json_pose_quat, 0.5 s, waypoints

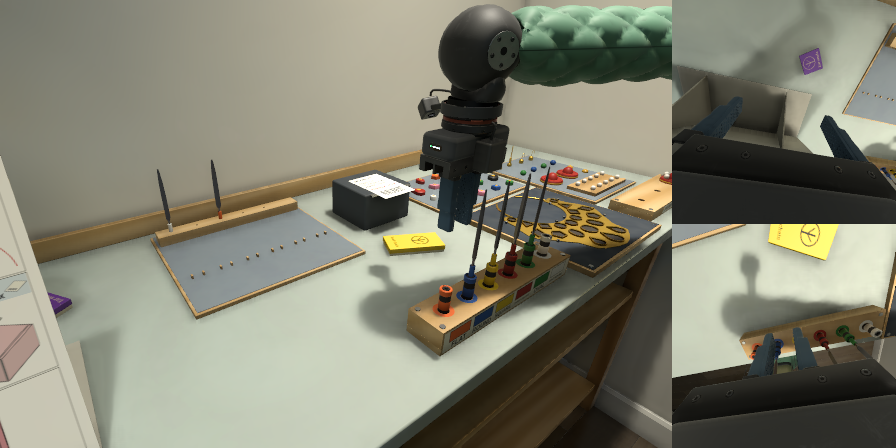R 587 -224 122, 0 0 -100, 0 -100 0, 26. L 818 332 237, 0 0 -100, 0 -100 0, 110. Base. Camera 297 182 349, 73 -52 -45, -58 -81 -1
{"right": {"position": [0.587, -0.224, 0.122], "rotation": [0.000, 1.000, -0.001, -0.001], "gripper": 0.026}, "left": {"position": [0.818, 0.332, 0.237], "rotation": [0.001, -1.000, 0.000, 0.001], "gripper": 0.110}, "base": [0.000, 0.000, 0.000]}

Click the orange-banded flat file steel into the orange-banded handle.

{"right": {"position": [0.748, -0.133, 0.112], "rotation": [0.000, 1.000, -0.001, 0.000]}, "left": {"position": [0.818, 0.333, 0.237]}}
